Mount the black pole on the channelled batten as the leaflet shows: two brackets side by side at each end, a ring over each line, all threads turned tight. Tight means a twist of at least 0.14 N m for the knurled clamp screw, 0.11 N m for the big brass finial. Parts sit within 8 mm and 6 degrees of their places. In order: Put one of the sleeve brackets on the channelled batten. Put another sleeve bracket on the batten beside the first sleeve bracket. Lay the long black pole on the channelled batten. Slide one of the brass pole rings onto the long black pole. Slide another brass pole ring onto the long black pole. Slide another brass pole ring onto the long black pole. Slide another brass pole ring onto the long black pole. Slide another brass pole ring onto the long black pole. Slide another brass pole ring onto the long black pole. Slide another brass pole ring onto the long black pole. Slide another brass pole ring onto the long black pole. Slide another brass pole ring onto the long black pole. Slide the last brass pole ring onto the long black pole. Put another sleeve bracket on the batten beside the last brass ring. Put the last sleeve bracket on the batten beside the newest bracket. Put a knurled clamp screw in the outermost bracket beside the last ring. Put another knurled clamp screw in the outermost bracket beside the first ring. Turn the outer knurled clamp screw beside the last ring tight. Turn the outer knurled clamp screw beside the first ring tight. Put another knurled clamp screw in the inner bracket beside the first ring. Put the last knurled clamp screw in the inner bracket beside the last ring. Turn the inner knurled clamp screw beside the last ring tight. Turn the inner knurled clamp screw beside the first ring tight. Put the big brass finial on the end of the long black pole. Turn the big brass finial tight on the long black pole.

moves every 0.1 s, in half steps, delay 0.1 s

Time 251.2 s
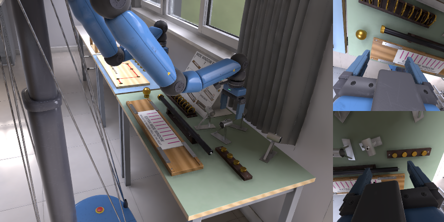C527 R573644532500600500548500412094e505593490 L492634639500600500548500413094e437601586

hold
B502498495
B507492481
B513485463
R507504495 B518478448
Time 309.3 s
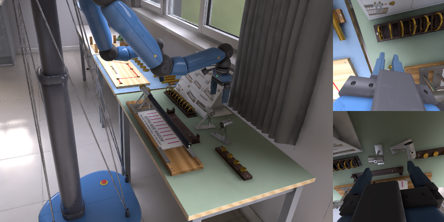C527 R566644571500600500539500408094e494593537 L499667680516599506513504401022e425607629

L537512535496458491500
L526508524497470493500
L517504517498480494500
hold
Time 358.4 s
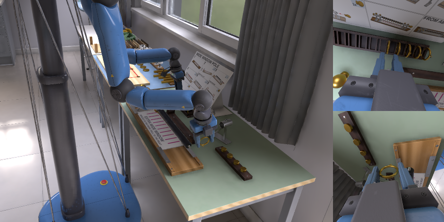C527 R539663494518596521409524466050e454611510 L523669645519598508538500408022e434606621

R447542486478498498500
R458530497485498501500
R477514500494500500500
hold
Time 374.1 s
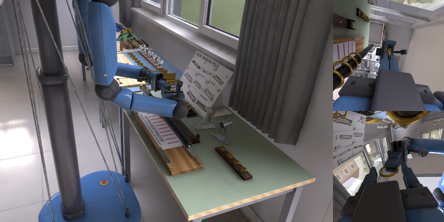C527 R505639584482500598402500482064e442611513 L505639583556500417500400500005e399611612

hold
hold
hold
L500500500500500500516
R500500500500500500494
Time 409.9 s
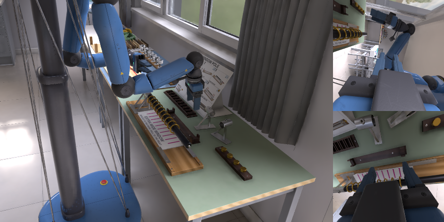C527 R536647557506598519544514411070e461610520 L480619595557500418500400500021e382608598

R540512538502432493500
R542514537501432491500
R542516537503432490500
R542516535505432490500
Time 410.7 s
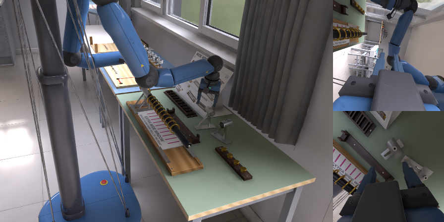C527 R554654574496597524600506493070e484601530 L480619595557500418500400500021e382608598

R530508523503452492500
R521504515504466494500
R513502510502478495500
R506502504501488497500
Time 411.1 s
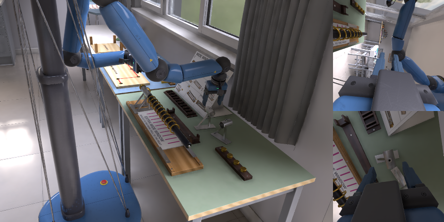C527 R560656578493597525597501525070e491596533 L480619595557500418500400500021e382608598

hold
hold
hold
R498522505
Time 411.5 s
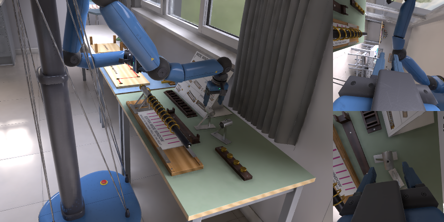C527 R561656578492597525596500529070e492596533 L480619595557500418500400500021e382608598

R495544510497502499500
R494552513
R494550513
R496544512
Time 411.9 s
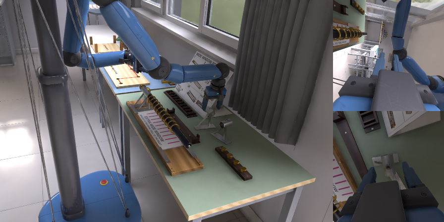C527 R560667581493597524596500528070e492595535 L480619595557500418500400500021e382608598

R497534510
R500518504
hold
R500500500
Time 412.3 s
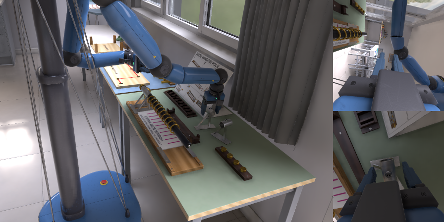C527 R559671582493597524596500528070e494594536 L480619595557500418500400500021e382608598

R498500501500500500460
R498500501500500500460
R499500498500500500460
hold
R500500500500500500471
hold
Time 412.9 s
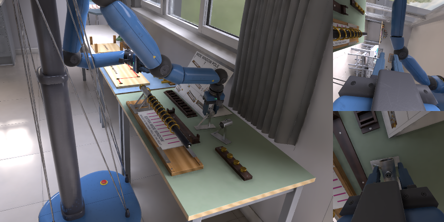C527 R559672582493597524596500528034e493594536 L480619595557500418500400500021e382608598

hold
hold
R500498500500500500491
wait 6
R496476500
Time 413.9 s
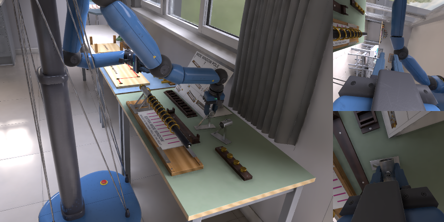C527 R559672582493597524596500528033e493594536 L480619595557500418500400500021e382608598

R486456497500498500500
R462452495500494500500
R437454492500490500500
R417456489500486500500
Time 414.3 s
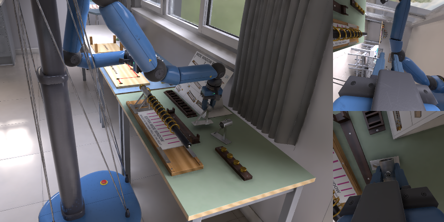C527 R552662581492597523595500532033e484600533 L480619595557500418500400500021e382608598

R406460489500484500500
R408464490500484500500
R419468490501486502500
R438476494501490502500
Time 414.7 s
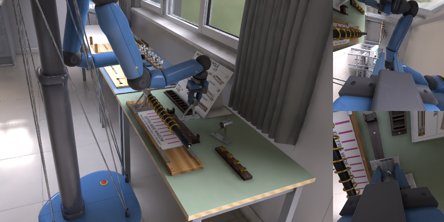C527 R532654579490597522591499542033e469607527 L480618595557500418500400500021e382608598

R457484495498492501500
R480490497
hold
hold
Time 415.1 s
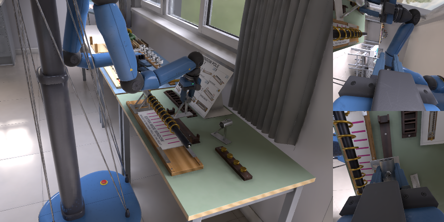C527 R527652578489597521589500545033e465608526 L480619595557500418500400500021e382608598

hold
hold
R498500501
hold
hold
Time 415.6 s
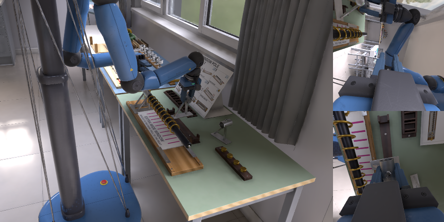C527 R527652578489597521589500545033e465608526 L480619595557500418500400500021e382608598

hold
B501497499
B503490494
B505478487
R504500494503500501500 B507466481
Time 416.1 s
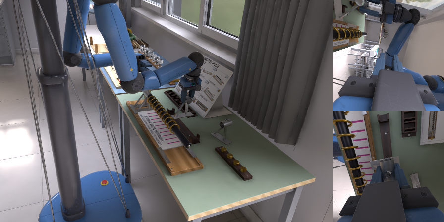C527 R528652575490597521590500544033e467608521 L481618593556499417500400500021e385608595

B510455476
B512448471
B513442468
B513439466
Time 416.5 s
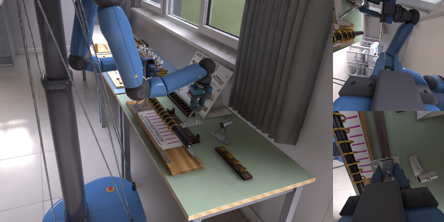C527 R542652547491597523593500537033e477608497 L496619569549500413500400500021e401608578

B513438465
B512439466
B512442468
B511447470
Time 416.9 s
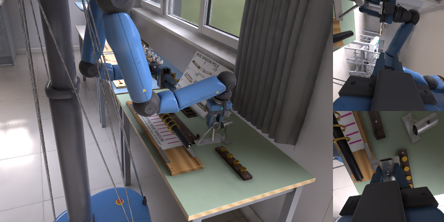C527 R556652510494597524596500527033e485608467 L513619536539500408500400500021e419608555

B510455474
B508464479
B506475486
B503487492
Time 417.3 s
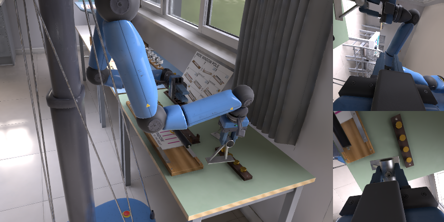C527 R563653482495597525598500520033e489608448 L522619511533500405500400500021e428608540

hold
hold
hold
hold
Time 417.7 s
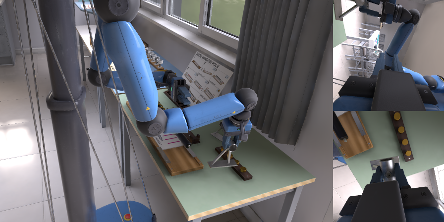C527 R563652481496597524598500519033e489608447 L522619510532500405500400500021e429608539

hold
hold
hold
hold
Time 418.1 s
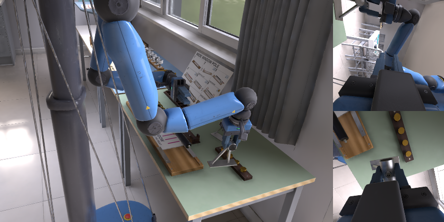C527 R563652480496597524598500519033e489608447 L522619509532500405500400500021e429608539

hold
hold
R474508504500496500500 L499508503510502494540
R447518508500490500500 L497520503522504485540
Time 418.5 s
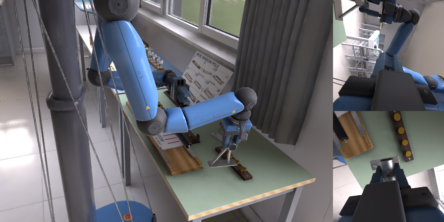C527 R563652480496597524598500519033e487609446 L522619510532501405499400499021e429608539

R420526514500486500500 L495532508536508477540
R403532520501482502500 L492540514549512471540
R400534519501482502500 L491546516554516466531
R410530517500484500500 L490548519554518466500
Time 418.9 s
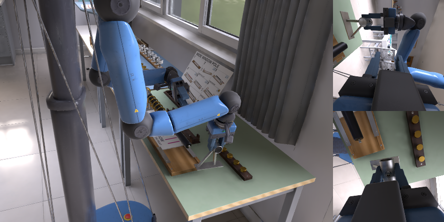C527 R544659484493597523595500530033e472611443 L521626512527524407479407470057e431608539

R432522513500488500500 L490550519554522466500
R455514507501492502500 L490550519554526466500
R479506502 L489548521554530468500
R494502502 L488546524553532471500
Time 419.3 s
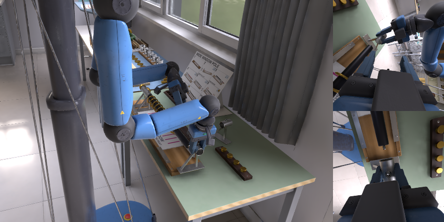C527 R531664486491597523593500538033e464611440 L519637516521554418450434444066e430608541

L489546526551534472500
R500498500 L489546526550536474500
L487546527549538477500
L487542527547538478500
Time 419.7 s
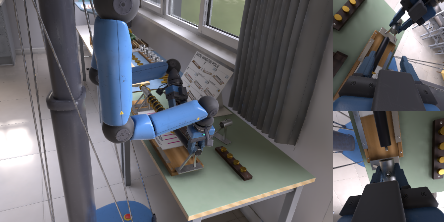C527 R531664486490597523593500538033e464611440 L517648522516578439424470442066e428608544

L490536523542534482500
L493530520535530486500
L495522515526522490500
L495514510517514494500
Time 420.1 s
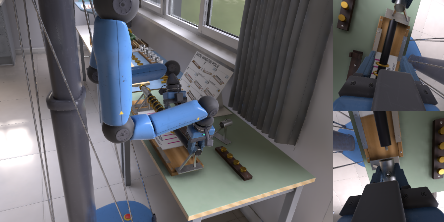C527 R531664486491597523593500538033e464611440 L514655527514591461409496458066e426607547

L498506505507508497500
L498502501502502499500
hold
hold
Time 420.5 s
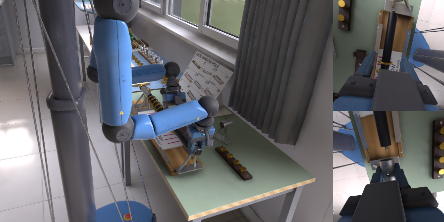C527 R531664486491597523593500538033e464611440 L514657528514593465407500462066e426607548

L500498500
hold
R498502505 L503508497
R495506515 L507526491
R494510517 L509538486
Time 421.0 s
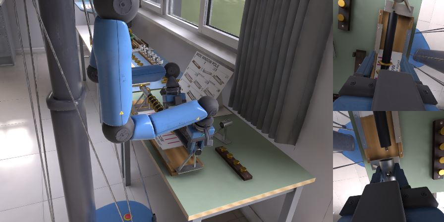C527 R530665488491597523593500538033e464611440 L515659527514593465407500462066e427607548

R496514512 L511544483
R498512505 L509540484
L508532486
R500500500 L503522492
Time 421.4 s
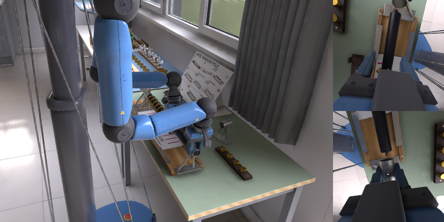C527 R530667489490597523593500538033e464611440 L517668523514593465407500462066e429608549

L500510496
hold
hold
L498500501500500500460
L498500501500500500460
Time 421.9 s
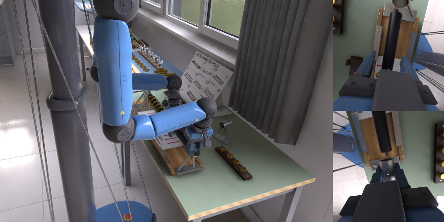C527 R530667489490597523593500538033e464611440 L517669523514593465407500462066e429608550

L500498500500500500460
L500498500500500500462
hold
hold
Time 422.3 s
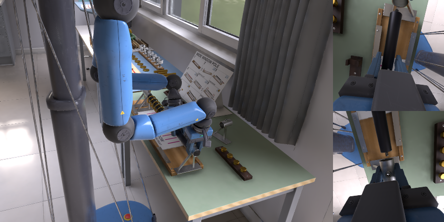C527 R530667489490597523593500538033e464611440 L517669523514593465407500462028e429608550

hold
hold
L500498500
L500492500500500500490
L498486501
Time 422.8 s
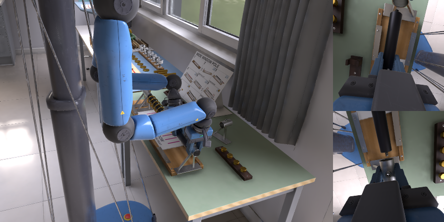C527 R530667489490597523593500538033e464611440 L517669523514593465408500462027e429608550

L497484499
L497488499
hold
hold
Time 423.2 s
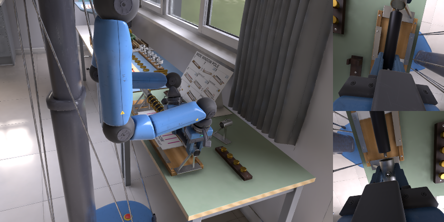C527 R530667489490597523593500538033e464611440 L516667523514592465407500462027e428608550

hold
R499500503
R498500507
R495500510
R495500510
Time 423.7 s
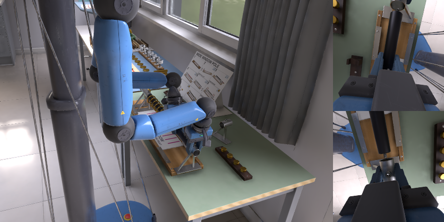C527 R530667490491597523593500538033e464611440 L516667523514592465407500462027e428608550

R495500510
R495500510
R494500511
R495500510
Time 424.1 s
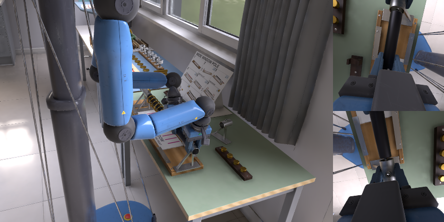C527 R529667492491597523593500538033e465611440 L516667523514592465408500462027e428608550

R495500510
R495500510
R496500512 L500498500
R495500510
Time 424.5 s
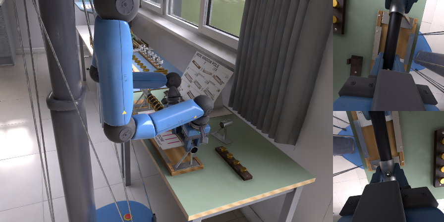C527 R528667495491597523593500538033e465611440 L516667523514592465408500462027e428608550

R495500510
R495500510
R495500510
R495500510
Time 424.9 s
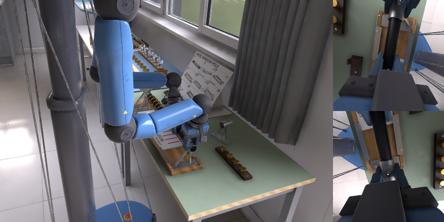C527 R527667497491597523593500538033e465611440 L516667523514592465408500462027e428608550

R495500510
R494500511
R494500511
R495500510
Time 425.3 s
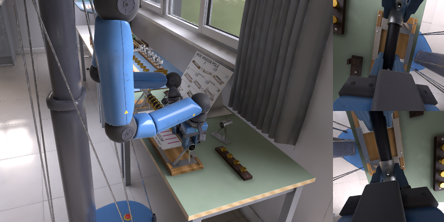C527 R526667499491597523593500538033e466611441 L516667523514592465408500462027e428608550

R495500510
R495500510
hold
R499500503
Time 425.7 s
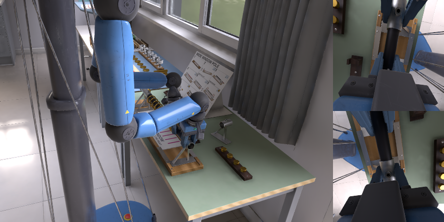C527 R525667501491597523593500538033e466611441 L516667523514592465408500462027e428608550

hold
hold
L500498500502500499533
hold
hold
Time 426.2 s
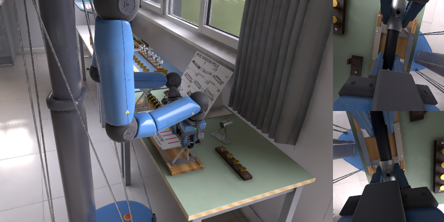C527 R525667502491597523593500538033e466611441 L516667523515593465408500462027e428608550

hold
hold
hold
hold
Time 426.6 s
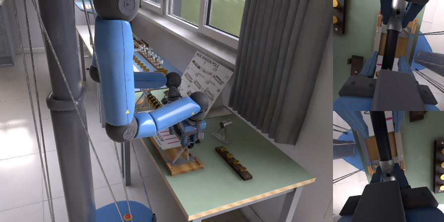C527 R525667502491597523593500538033e466611441 L516666523515593465408501462060e428608550

hold
L499496503
L495476510
L492454518
L494442530
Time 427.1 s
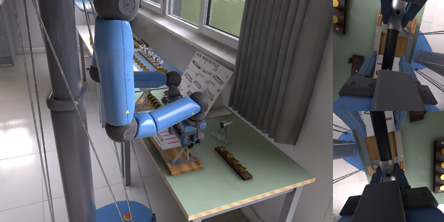C527 R525667502491597523593500538033e466611441 L516663524515593466408501462060e427608549

L499440541499500498500
L510446565502498495500
L519454587506498493500
L521460604510498494500
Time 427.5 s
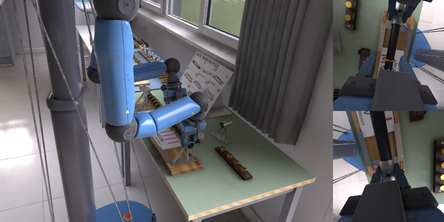C527 R525667502491597523593500538033e466611441 L517650536518593467408504461060e429608543

L518468613516498496500
L511474618518498497500
L503480619519498499500
L490488619522498502500
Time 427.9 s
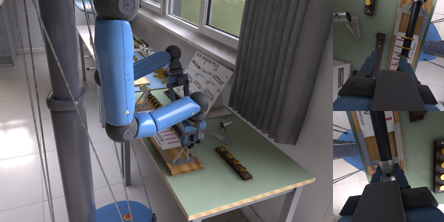C527 R525667502491597523593500538033e466611441 L519644560521595477409511461060e439610540

L480494619522498502500
L471500618521498505500
L461504616519498505500
L453506610516498507500
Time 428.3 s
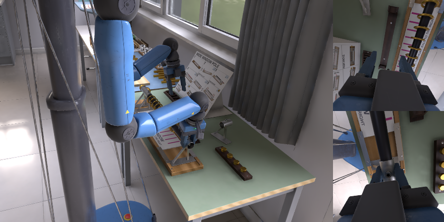C527 R525667501491597523593500538033e466611441 L514642586519598491409514461060e447611542

L445510607514498509500
L436514602513500510500
L430518598510500509500
L424520592506500510500
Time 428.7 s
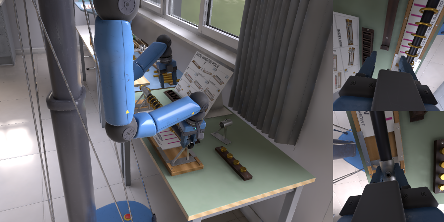C527 R525667501491597523593500538033e466611441 L501645608514599500408513462060e452611546

L422522588504500511500
L419524585502500510500
L415524580502500510500
L417522573500500511500
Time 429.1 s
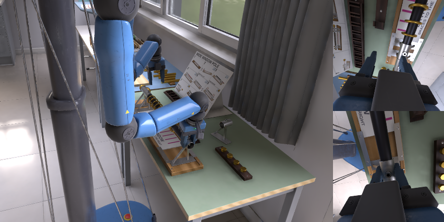C527 R525667501490597523593500538033e466611441 L484649627507600501408507462060e455611554

L422520564498500511500
L440516549
L461512532500500504500
L480508516
